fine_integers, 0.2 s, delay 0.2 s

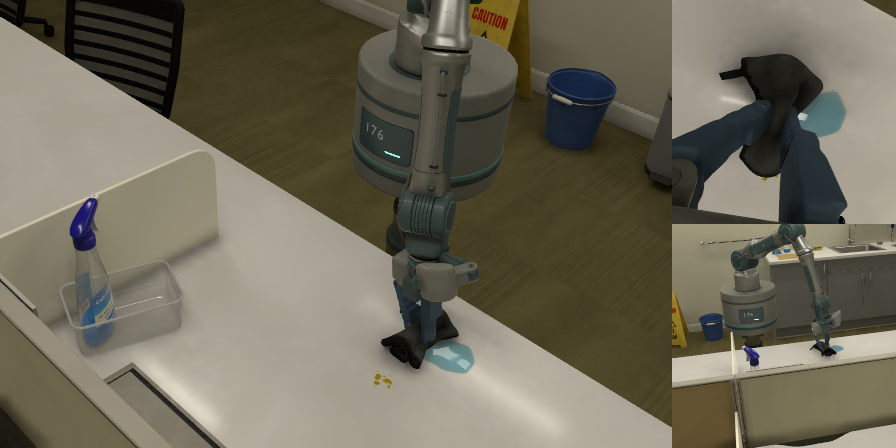R 454 367 22, -2 11 -99, 0 99 11, 15. Camera 1341 937 1022, -60 -54 -60, -69 72 5
45366,36679,2219,35,-31169,-1789,1495

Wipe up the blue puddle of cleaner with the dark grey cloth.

45365,37157,1969,22,-31168,-1778,0
